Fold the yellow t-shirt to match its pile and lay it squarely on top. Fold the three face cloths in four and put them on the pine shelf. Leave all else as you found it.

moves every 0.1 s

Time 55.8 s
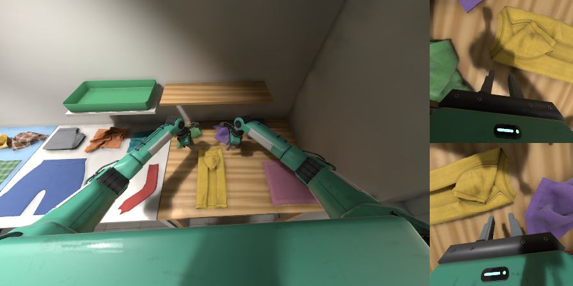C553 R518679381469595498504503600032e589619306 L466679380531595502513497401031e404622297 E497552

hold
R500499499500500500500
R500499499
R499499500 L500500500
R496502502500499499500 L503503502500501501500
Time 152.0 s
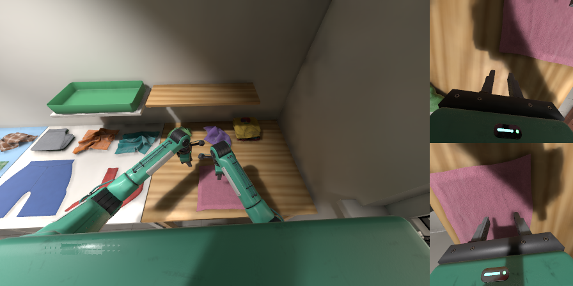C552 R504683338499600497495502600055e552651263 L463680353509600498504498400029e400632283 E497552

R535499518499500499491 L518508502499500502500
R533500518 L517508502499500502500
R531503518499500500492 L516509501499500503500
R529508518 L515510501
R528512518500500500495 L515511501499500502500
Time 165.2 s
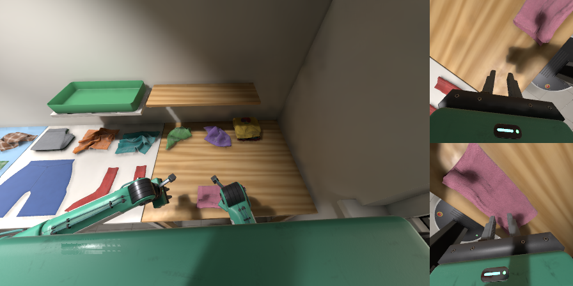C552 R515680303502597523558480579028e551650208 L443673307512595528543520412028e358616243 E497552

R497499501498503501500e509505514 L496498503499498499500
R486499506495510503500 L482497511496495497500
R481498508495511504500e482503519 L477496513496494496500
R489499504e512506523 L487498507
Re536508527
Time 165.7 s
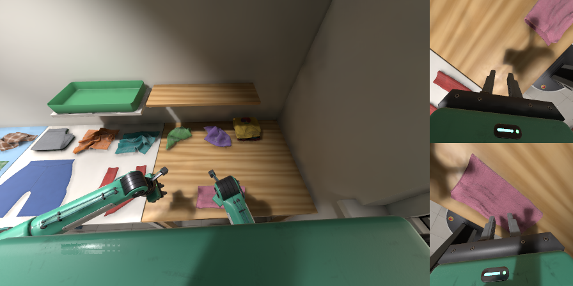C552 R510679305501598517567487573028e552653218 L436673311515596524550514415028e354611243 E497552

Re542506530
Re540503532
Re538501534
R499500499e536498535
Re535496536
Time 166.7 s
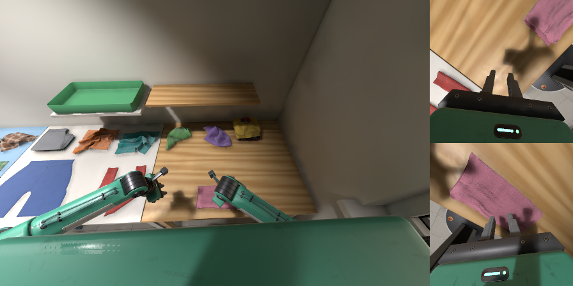C552 R509679306501598518567486573028e588649255 L436672311514596525550515415028e353611243 E497552

R501499498499500500500e521483539
Re518481539
Re517479539
R500500499e514478539
Re512477538
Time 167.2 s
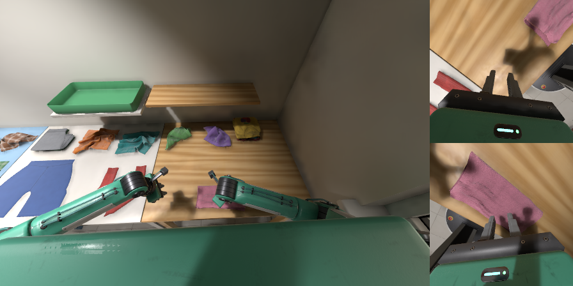C552 R509680305501598518567486573028e598639275 L436673311514596525550515415028e353611243 E497552

Re510476537
R501499499e507474536
R501499499500500500503e505473536 L500498499500499500503
R495499501498505501500e496480530 L494498503498497499500
R485499504495512503500e485494518 L484497509496494497500
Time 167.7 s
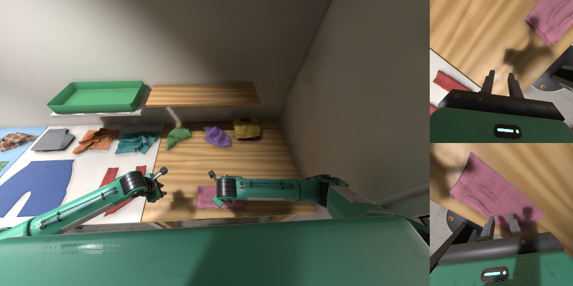C552 R508680306501599517570487571031e600626294 L435672311514596524552513415031e353610243 E497552

R478500505495516503500 L479496513496492496500
R477501504496516501500 L479496513497492497500
R478503503497516500500 L482496512498492498500
R479504504497517500500 L483496511498492498500
R479506504498517500500 L484496511498492498500
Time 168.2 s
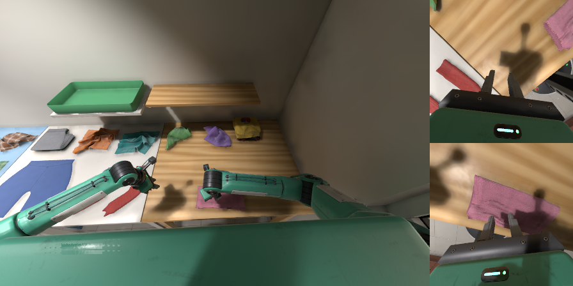C552 R496681308503600509588493547031e587632294 L424671318517596521564505423031e349605243 E497552

R478507503498517500500 L484496511498491499500
R478508502497517500500 L486497511498492499500
R478509502497517500500 L487497511498492498500
R480510501498516500500 L489497510498492498500
R482509500498514500500e478505496 L491498508498493499500
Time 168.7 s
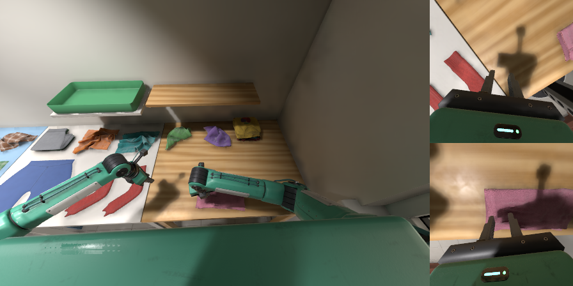C552 R486685310505600503598494520031e572638291 L417669324517597519574501433031e348602243 E497552

R485508499498511500500 L494498506499495499500
R489505500499509500500 L497499504499496499500
R494503499 L499499502
hold
hold
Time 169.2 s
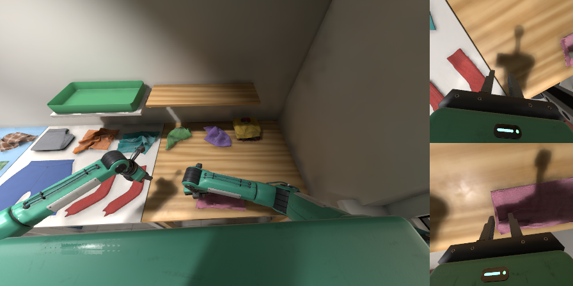C552 R479689310506600500600494505031e566639289 L414669327517597518579498439031e349603244 E497552

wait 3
L502499499
R502499500
hold
R501499499
hold
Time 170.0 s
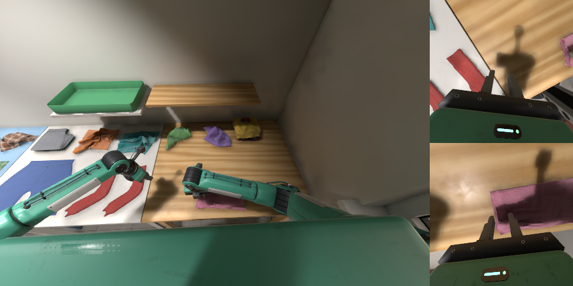C552 R480689310506600500600494505031e566639290 L415669327517597518579498439031e349603244 E497552

Re499503496
R501499499500501501500e495511484
Re490517472
R501499499e486518466
Re483516466
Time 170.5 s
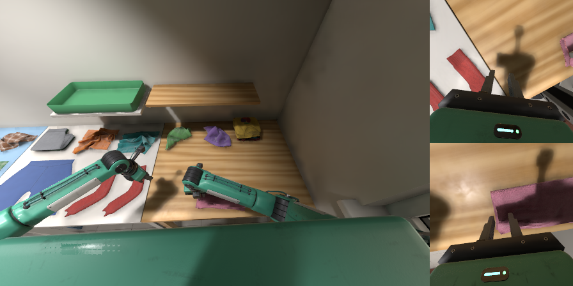C552 R479689310505600500600495504031e563645279 L415669327517597518579498439031e349603244 E497552

Re482514466
Re481512469
Re486507479
hold
hold
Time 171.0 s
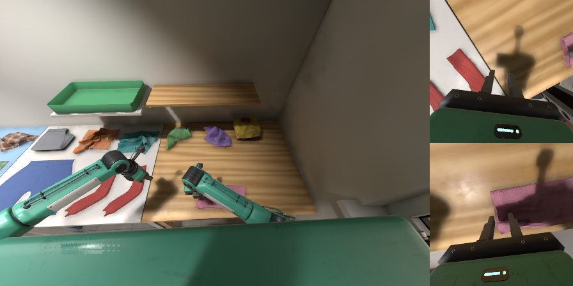C552 R480689310505600499600495504031e557650266 L415669327517597518579498439031e349603244 E497552

hold
hold
R503499499 B500502500
R505499500 B500504500
R507500500 B500506500
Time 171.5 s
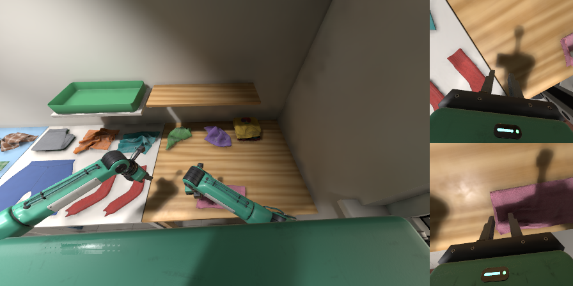C552 R480689310505600500600495504031e557650266 L414669327517597518579498439031e349603244 E497552

R508500500 B500508500
R511499499 B500510499
R512499499 B500512499
R513499500 B500513500
R515500500 B500514500
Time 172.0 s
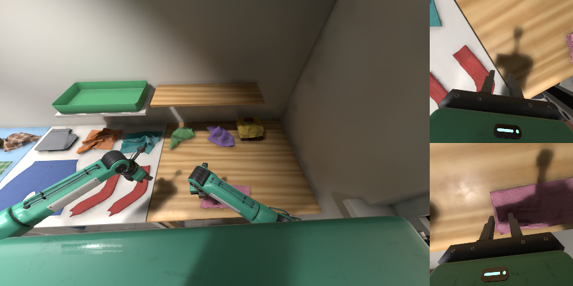C552 R487689311505600500600495504031e563651265 L415669327517597518579498439031e350603244 E497552

R516500500 B500515499
R517499500 B500516499
R516499500 B500516500
R516500500 B500516500
R516500500 B500516499
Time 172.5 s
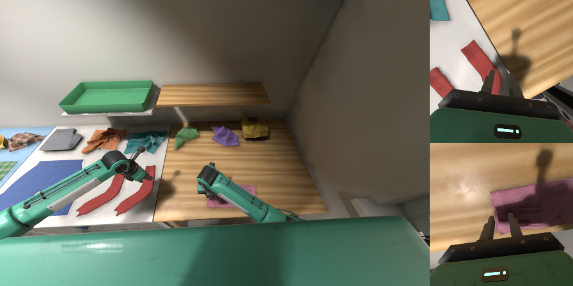C552 R494689311505600500600495504031e569651264 L415669327517597518579498439031e349603244 E497552

R517499500 B500515499
R516499500 B500515500
R515500500500499500500 B500514500
R512499500 B500513499
R511499500 B500511499
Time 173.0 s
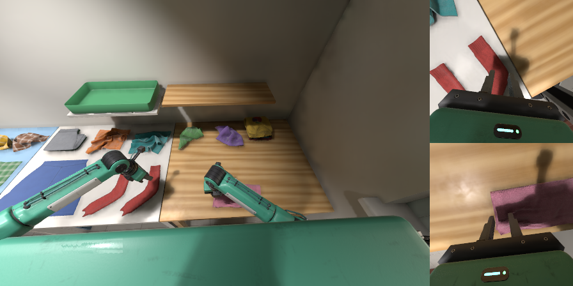C552 R502689312505600500600495505031e576650262 L415669327517597518579498439031e350603244 E497552

R510500499 B500509500
R509500499 B500507500
R507499499 B500505500
B500503500
hold
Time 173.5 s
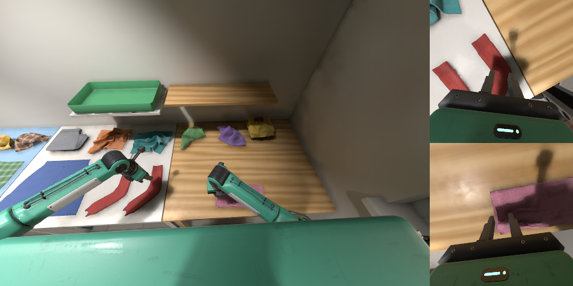C552 R505689311505600500600495505031e579650261 L415669327517597518579498439031e349603244 E497552

R501500500
hold
hold
R501499499
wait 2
R501501500500502500500
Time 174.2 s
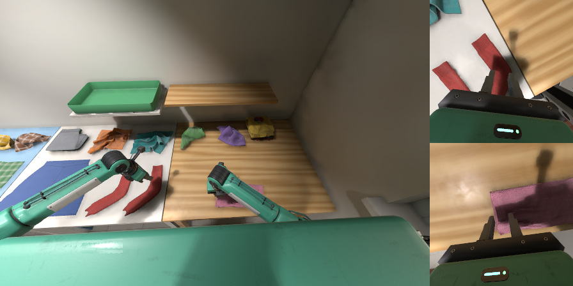C552 R505689312505600500600495505031e579650261 L414669327517597518579498439031e349603244 E497552

R500503501501504499503
R500504502501505499500
R500504502500504500500
R500504502500504500500
R500504502501504499500
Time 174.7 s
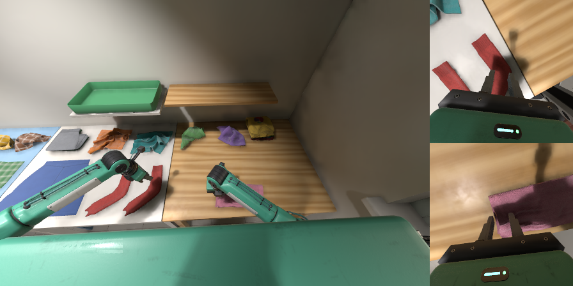C552 R505692313506600500600494496034e577651261 L414669327517597518579498439031e349603244 E497552

R500502501501503499500
hold
hold
hold
R501502499
R501504499500500499500
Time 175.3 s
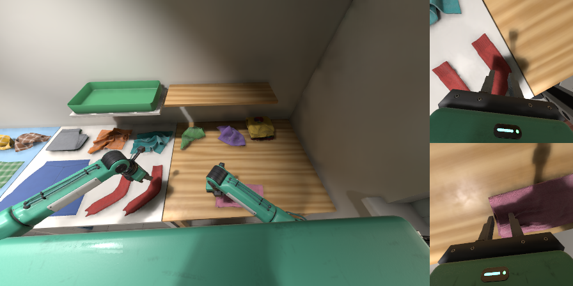C552 R505693313507600500600493495034e576651260 L415669327517597518579498439031e349603244 E497552

R501505499500500498500
R501504499500500498500
hold
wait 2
R501500500
R501501500
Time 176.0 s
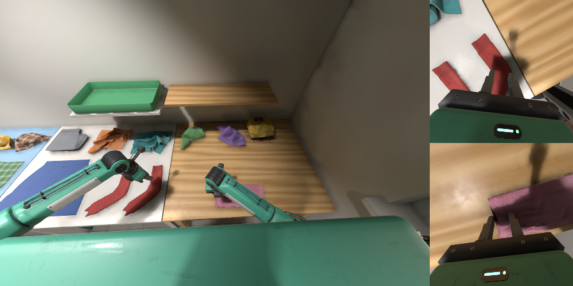C552 R505694313510600500599490495034e575651261 L415669327517597518579498439031e349603244 E497552

R501502499
R501502499
R501502499
R501502499
R501502499
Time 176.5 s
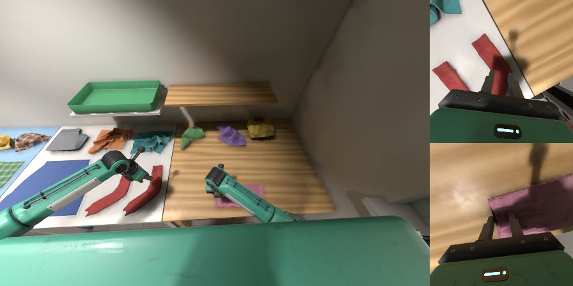C552 R505696313510600500599490495034e575651260 L415669327517597518579498439031e349603244 E497552

hold
hold
R501502499
R502502499500500500495
hold
R502501499500500500496
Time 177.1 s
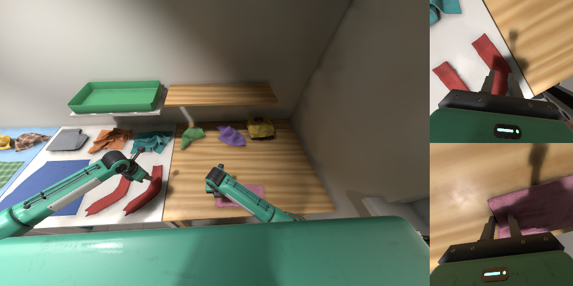C552 R505696313510599500599490495025e575651261 L415669327517597518579498439031e349603244 E497552

R503502499
R503502499501500500495
R504501499
R503502499500500500496
R503502499
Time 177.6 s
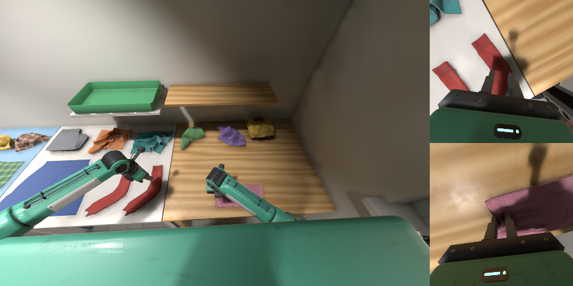C552 R506696313510599501599490495017e576651260 L415669327517597518579498439031e349603244 E497552

R503502499500500500495
R504502499
R503502499500500500496
R504502499
R503502499500500500497
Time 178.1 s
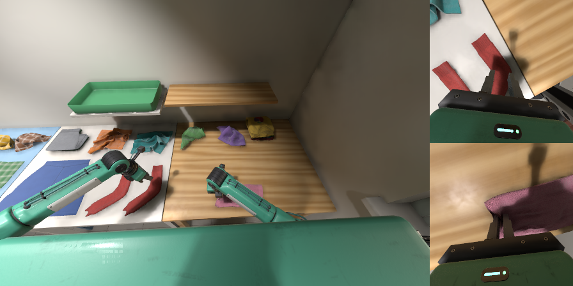C552 R507696313510599501599490495006e577651260 L415669327517597518579498439031e349603244 E497552

R504502499
R504502499500500500497
hold
hold
R502502500
R502502500500500500497
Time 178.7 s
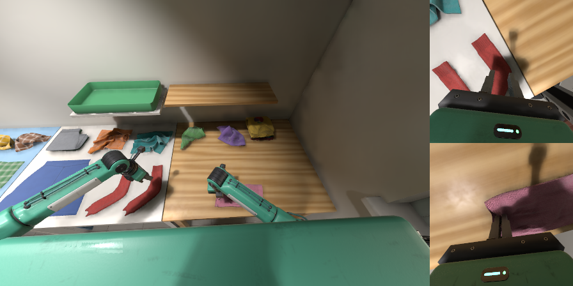C552 R507695313510599501599490495003e577651260 L415669327517597518579498439031e349603245 E497552

hold
hold
R501501500
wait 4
R499500499
R498498499501500499500
R496496500501501498500
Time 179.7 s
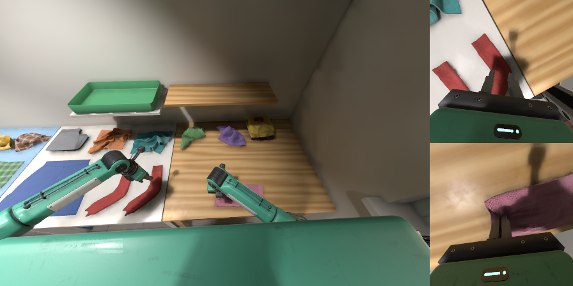C552 R507695313511599501599489495003e577651260 L414669327517597518579498439031e349603244 E497552

R495495500500501498510
R497496499500500499506
R499498499500500500510
hold
R499499499
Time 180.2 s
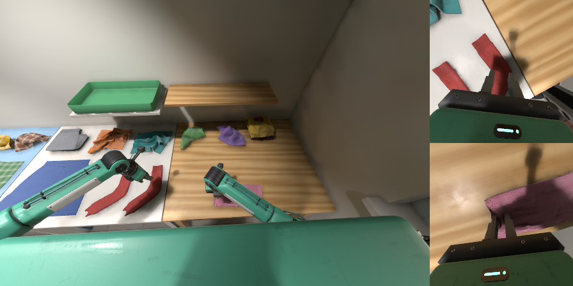C552 R506693313513599501599487494015e574651261 L415669327517597518579498439031e349603244 E497552

R496499499500500500503
R493498499
R491498499
R491497499501500500507
R496494499500500501500
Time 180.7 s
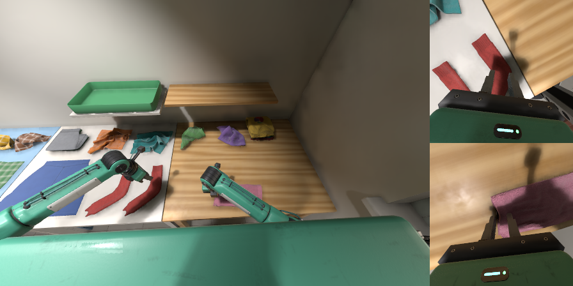C552 R502693313514599501599487494025e571651262 L415669327517597518579498439031e349603244 E497552

R503489499500500503510
R509484499500500504500
R512482499500500504510
R513486499500500504500
R514492499500500503513
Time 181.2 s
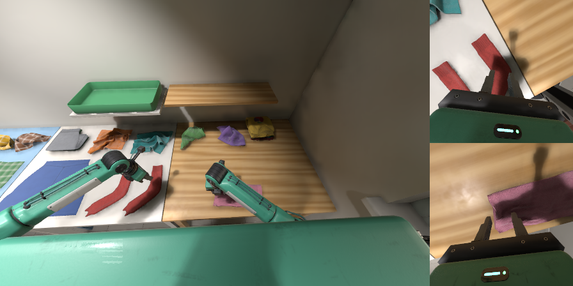C552 R505686313507600501600493494045e575651261 L415669327517597518579498439031e349603244 E497552

R516497499500500502500
R517499500500500502512
R518501499
R520502499500500502512
R522503499
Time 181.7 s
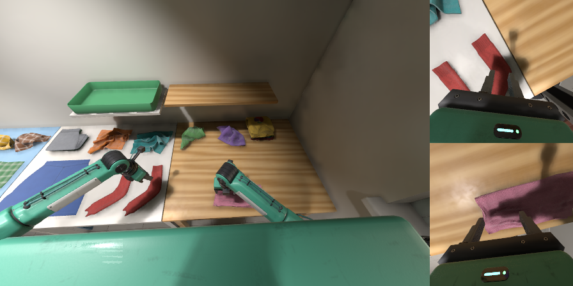C552 R513685313504600501600496494080e584650257 L414669327517597518579498439031e349603244 E497552

R523504499500500502513
R525506498
R526508498500500501510e524493493
R525508498500500502500
R523509499500500502505
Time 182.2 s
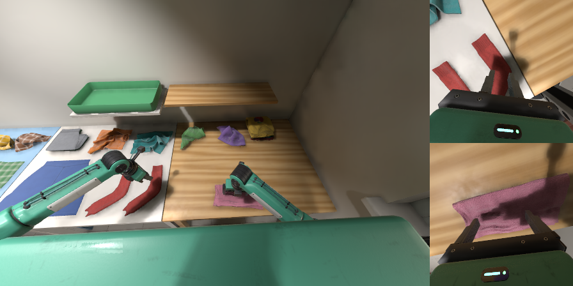C552 R527689312501600501600499494105e596647252 L414669327517597518579498439031e349603244 E497552

R519508499
R514506499
R507503499
hold
hold
hold
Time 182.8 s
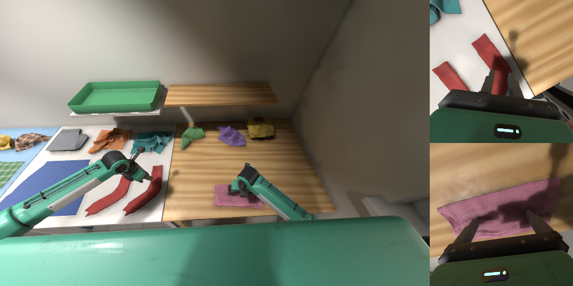C552 R533692312500600501600500494110e601645250 L414669327517597518579498439031e349603244 E497552

R501502499
R501505499
R501507499
R501506499
R501503499
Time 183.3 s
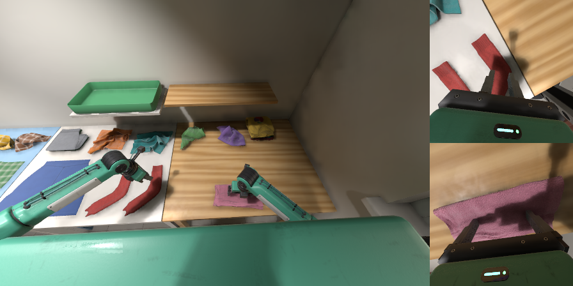C552 R533694312500600500600500494110e601645249 L414669327517597518579498439031e349603244 E497552

hold
hold
R500500499
hold
R501501499
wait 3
R501501499
hold
hold
R500501499
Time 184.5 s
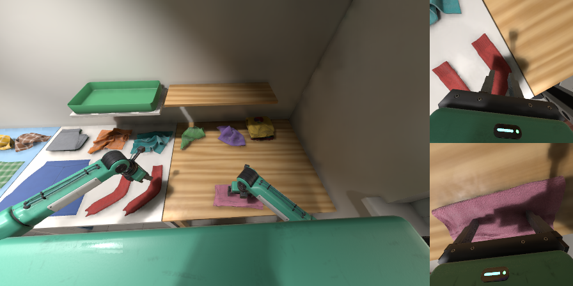C552 R533695312500600501600500494110e601646249 L414669327517597518579498439031e349603244 E497552

R500501501500498500500
R499501503500495501500
R497501507500491501500
R495501510500487500500
R493501512500485500500
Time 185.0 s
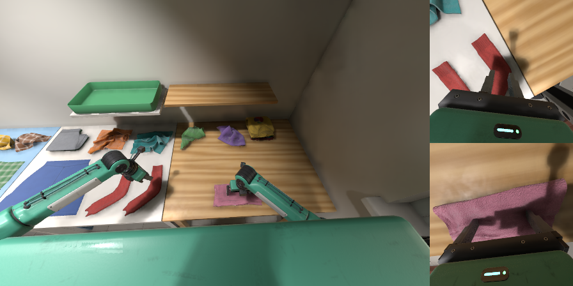C552 R531695316500600500600500509110e600645254 L414669327517597518579498439031e349603245 E497552

R493501512500485501500
R493501511500485501500
R493501510500484500500
R493501509500484500500
R494500508500484501500
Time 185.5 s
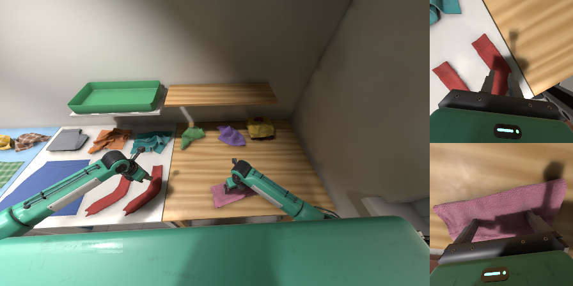C552 R528695321500600500594500534110e599643263 L414669327517597518579498439031e349603244 E497552

R494501507500484501500
R494501506500484500500
R493501505500484500500
R493501503500484501500
R493500502500484501500
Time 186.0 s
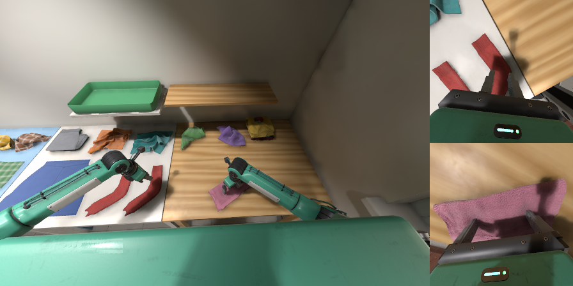C552 R524695325500600500579500562110e598641270 L414669327517597518579498439031e349603244 E497552

R493501500500484501500
R493501499500484501500
R493501498500484500500
R493501498500484500500
R493501498500484501500
